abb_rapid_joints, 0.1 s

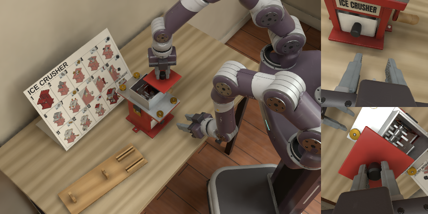R joints -1 38 -5 105 0 42 -90, 478 -187 264, -1 0 -100, 100 1 -1, 25. L joints -38 58 38 97 -6 -68 -1, 396 -102 61, 58 -57 -58, -70 -72 1, 44. Torso joints 827. Base. Camera 546 708 1364, -4 -56 -83, -100 7 0
T_ROB_R: MoveAbsJ [-0.6,38.4,-4.9,105.1,-0.5,42.2,-89.6], vmax, fine, tool0;
T_ROB_R: g_MoveTo 24.9;
T_ROB_L: MoveAbsJ [-38.3,58.2,37.7,97.2,-5.5,-67.7,-0.8], vmax, fine, tool0;
T_ROB_L: g_MoveTo 43.8;
Set_torso [826.5];
Set_base [0.0,0.0,0.0];

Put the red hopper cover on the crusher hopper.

T_ROB_R: MoveAbsJ [-1.6,44.7,-6.2,96.0,-0.4,45.9,-88.7], vmax, fine, tool0;
T_ROB_R: g_MoveTo 0.0;
Set_base [0.0,-0.1,0.0];
